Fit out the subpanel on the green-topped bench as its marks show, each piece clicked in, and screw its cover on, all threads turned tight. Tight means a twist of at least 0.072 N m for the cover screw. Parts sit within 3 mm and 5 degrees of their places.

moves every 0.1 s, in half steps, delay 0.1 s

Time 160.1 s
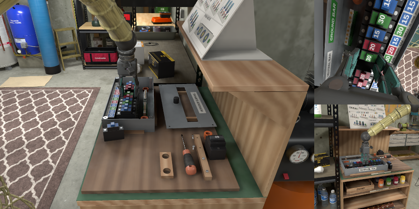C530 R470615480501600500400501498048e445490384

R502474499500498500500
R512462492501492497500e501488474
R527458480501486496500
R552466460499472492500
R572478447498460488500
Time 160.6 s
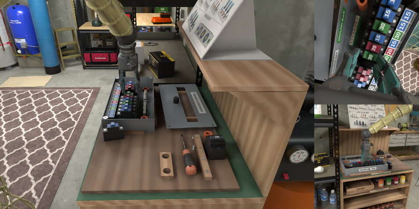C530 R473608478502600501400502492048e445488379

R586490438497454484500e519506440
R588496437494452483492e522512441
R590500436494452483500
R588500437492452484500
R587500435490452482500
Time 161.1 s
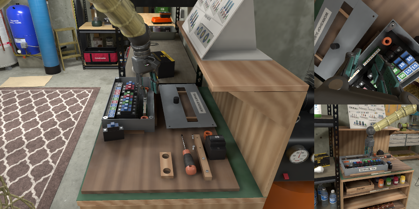C530 R493605464514599501411513456042e450489363

R588498437490452482500e515516448
R590500436490452482500e515518448
R590502436488452483500e513518453
R588502437485454482500e512518457
R588506437483454481500e511518460
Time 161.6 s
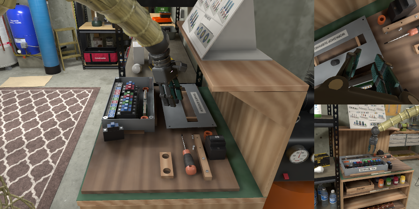C530 R520605444530595501446518418040e454494349

R587512435481454477500e508514468
R583518434480454473500e505510473
R578530438479458476500e508516480
R572540445480462480500e513524489
R552548462486474490500e516530497
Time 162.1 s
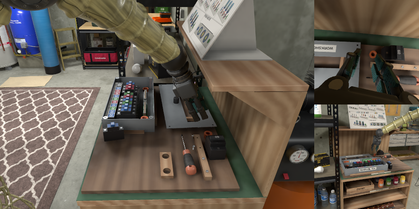C530 R543610426548588501488508401040e457499340

R535548479490486497500e518532502
R516534492496494499500
R504520499
hold
R496502501
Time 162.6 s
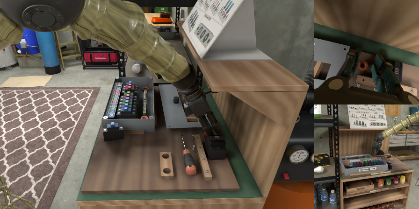C530 R552620420551586501502500400040e461505340

hold
hold
hold
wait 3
R499498503
hold
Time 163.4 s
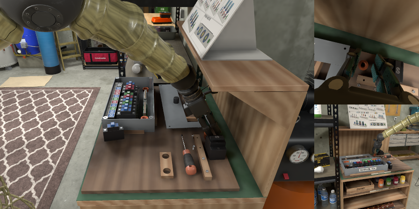C530 R552621420552586501502500400040e461505341

hold
hold
R499504503
R499508504500498500500
R502512506
R502512506
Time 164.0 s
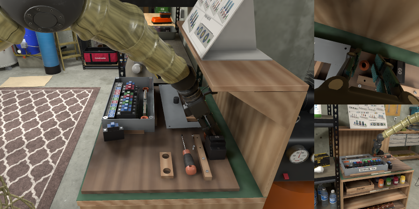C530 R552622421551586501503500400040e461506341

R499510504
R499504503
R498500501
R498498501500500500478
hold
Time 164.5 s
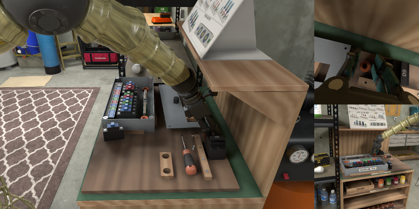C530 R552624422551586502503500400040e461507342

hold
hold
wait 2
R498488501
R497472503502500499500
R489450510508506497500e486474484
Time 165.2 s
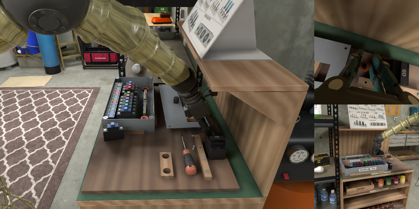C530 R552623422551586502503500400028e461506342

R477438519516516497500e481466483
R471446532523524498500e483470489
R467464544529530504500e490482497
R464474555534538511500e496492501
R458474562536544519500e498496507
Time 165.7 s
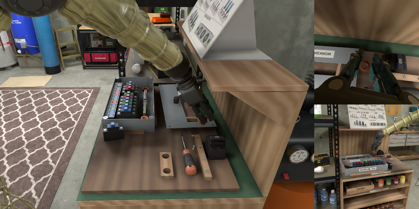C530 R546610428553585507486517402028e458500339

R454472567530548523500e500500523
R451474572523550528500e503504537
R450474575517552530500
R451472571513552529500
R450476569510554528500
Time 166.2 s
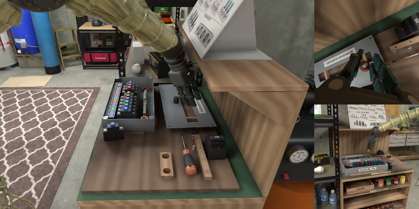C530 R534603446537592509440531426028e457499347

R451488571508554529500e500510566
R453502570506554528500e502518571
R456512569503556527500e499520575
R454512567500558523500e497522580
R452510568495556523500e495524580
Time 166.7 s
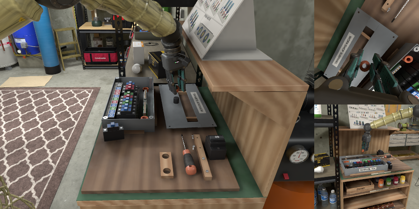C530 R521601465515599502406515469028e457501366

R452506568495556521500e491524582
R452506568492558520500e486524581
R451504566490558519500e485526582
R449504567488556519500e483530583
R449504567485556518500e483538583
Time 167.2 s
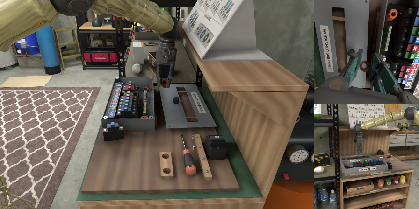C530 R508603483494600494403495522028e454508389

R451506566481558517500
R456504567480558516500
R456504567479556514500
R454506567477554512500
R455514565475554513500
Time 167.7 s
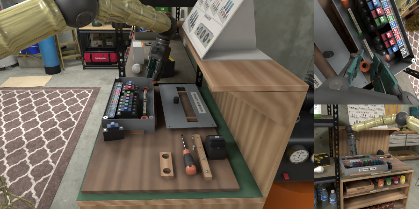C530 R496604501473595486429490570028e448520411

R460526561478552514500
R469534556480548516500
R480542539486536514500
R490546525491522512500
R498534511496512506500
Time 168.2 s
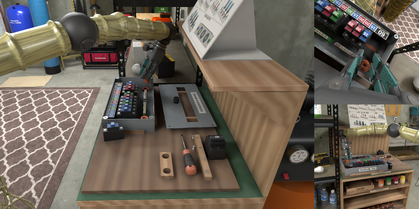C530 R486611516454587485467499594028e440543430

R499522503
R499508498
hold
R502500499
hold
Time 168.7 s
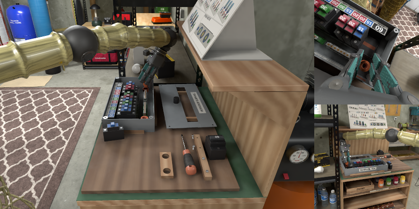C530 R486617517451586485472500596028e439551433

R500500500
hold
hold
R497504499
R495510498
R495516498
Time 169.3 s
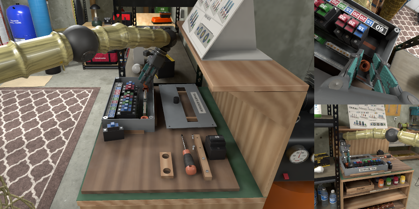C530 R486618517451586486472500596028e440550433

R496520499
R498520501
R498514501
hold
hold
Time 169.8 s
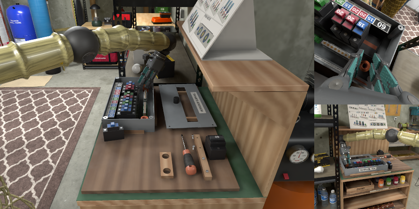C530 R485621517451586486472500596028e440551432

R497508499
R497514499
R496522499
R496528499
R495532498
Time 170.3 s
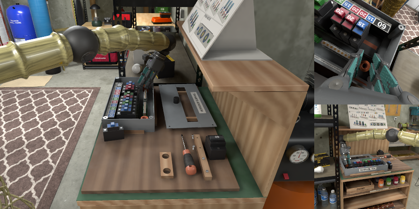C530 R485622517451586486472500596028e440551432

hold
R496522499
R497512499
R498504501
R500498500
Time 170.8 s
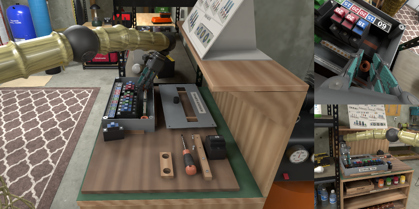C530 R485622517451586486472500596028e440550432

R500494500
hold
hold
R500494500500500500510
R500494500500500500507
hold
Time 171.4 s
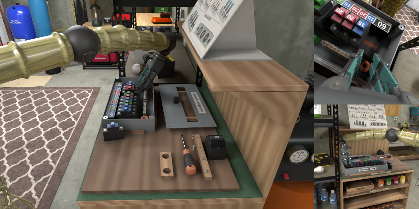C530 R485622517451586486472500596028e440550432

hold
hold
hold
hold
hold
hold
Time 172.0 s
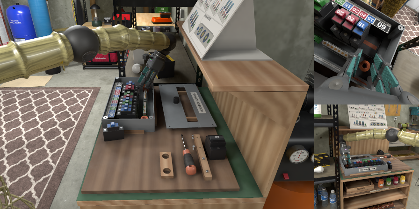C530 R485621517451586486472500596035e440550432

hold
hold
R500500500
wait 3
R500488500
R499474498
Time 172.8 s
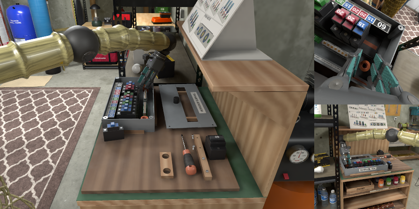C530 R485621517451586486472500596035e440551432

R498458488499506498500e516446469
R493450475499512496500
R491450457500520494500
R486462443499526492500
R484468431500532489500
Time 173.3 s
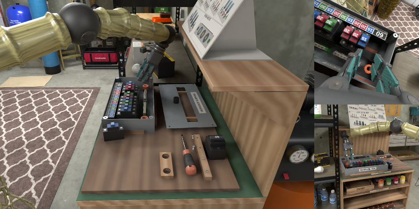C530 R484611510453588490483502599035e445533422

R481476418500540489500
R477480406500546489517e510380378
R475486401501550491500
R476490396502552493500
R476492398502552495500
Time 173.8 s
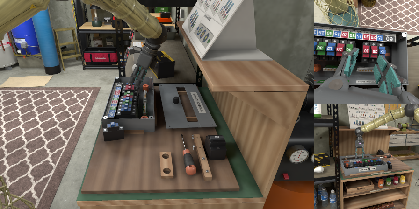C530 R478606487462592509523501597052e448500392

R476496398505552496500
R476498396506552498500
R476498396505550502500e478442391
R475498399506550504500e478452391
R475500399508550506500
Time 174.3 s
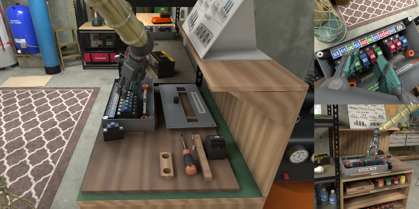C530 R471605459472591530566495575052e443479362

R475500399509550507500
R475502399510548509500
R476504402510546511500
R478506408510544511500
R480508426510534511500
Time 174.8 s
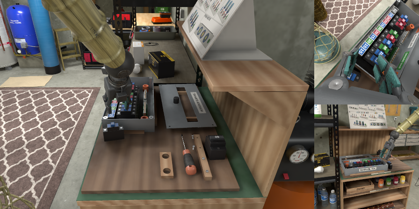C530 R464606432484585549593496537052e436471331

R486508448507524508500
R492510471502514506500
R497508491501506502500
R497506499
hold
